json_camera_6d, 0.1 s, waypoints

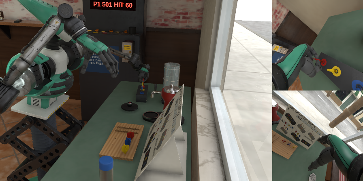R -131 -67 893, -2 93 36, 99 8 -14, 96, tips 15 -12 123, 21 106 124, 4 106 125, -13 107 122, -28 104 102. L 50 -56 1781, -6 89 46, -63 32 -71, 0, tips 18 -36 106, 19 -53 107, 7 -45 63, -10 -43 56, -22 -42 51. Base. Camera 669, 2 -93 -36
{"right": {"position": [-0.131, -0.067, 0.893], "rotation": [0.160, -0.357, 0.920, 0.987, 0.079, -0.142], "gripper": 0.096, "thumb": [0.015, -0.012, 0.123], "index": [0.021, 0.106, 0.124], "middle": [0.004, 0.106, 0.125], "ring": [-0.013, 0.107, 0.122], "little": [-0.028, 0.104, 0.102]}, "left": {"position": [0.050, -0.056, 1.781], "rotation": [0.777, 0.332, -0.534, -0.626, 0.321, -0.711], "gripper": 0.000, "thumb": [0.018, -0.036, 0.106], "index": [0.019, -0.053, 0.107], "middle": [0.007, -0.045, 0.063], "ring": [-0.010, -0.043, 0.056], "little": [-0.022, -0.042, 0.051]}, "base": [0.000, 0.000, 0.000]}

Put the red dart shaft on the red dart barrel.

{"right": {"position": [-0.131, -0.067, 0.894], "rotation": [0.160, -0.353, 0.922, 0.987, 0.081, -0.140], "gripper": 0.096, "thumb": [0.015, -0.012, 0.123], "index": [0.021, 0.106, 0.124], "middle": [0.004, 0.106, 0.125], "ring": [-0.013, 0.107, 0.122], "little": [-0.028, 0.104, 0.102]}, "left": {"position": [0.052, -0.052, 1.781], "rotation": [0.217, 0.439, -0.872, -0.976, 0.111, -0.187], "gripper": 0.000, "thumb": [0.020, -0.045, 0.102], "index": [0.021, -0.044, 0.102], "middle": [0.007, -0.044, 0.064], "ring": [-0.010, -0.043, 0.056], "little": [-0.022, -0.042, 0.051]}, "base": [0.000, 0.000, 0.000]}
